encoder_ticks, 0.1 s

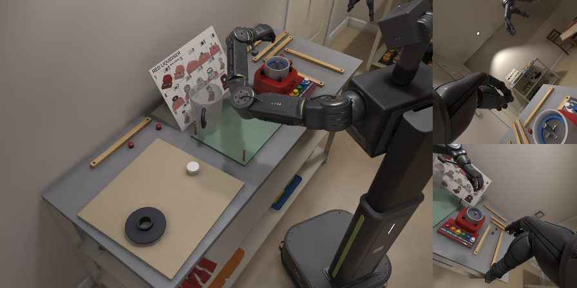R joints 145 52 -109 114 106 -72 42, 449 -154 1285, 0 0 -100, 94 35 0, 81, tips 13 -10 103, 18 88 105, 3 90 105, -11 90 102, -24 88 86. L joints 67 42 -50 75 126 -60 -65, 615 131 1145, 24 -57 -78, -12 78 -61, 0, tips 13 -46 102, 22 -40 102, 4 -38 103, -10 -42 102, -23 -50 92. Torso joints 764. Base. Camera -588 881 2051, 62 -25 -74, -39 -92 -1
3701,2637,805,3345,3257,1232,2521,81,13,-10,103,18,88,105,3,90,105,-11,90,102,-24,88,86,2815,2524,1481,2905,3480,1371,1309,0,13,-46,102,22,-40,102,4,-38,103,-10,-42,102,-23,-50,92,764,0,0,2048

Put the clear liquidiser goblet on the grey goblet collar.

3701,2637,805,3345,3257,1232,2521,81,13,-10,103,18,89,105,3,90,105,-11,90,102,-24,88,86,2798,2528,1495,2914,3489,1380,1288,0,8,-40,104,22,-40,102,4,-41,104,-10,-42,102,-22,-50,92,764,0,0,2048
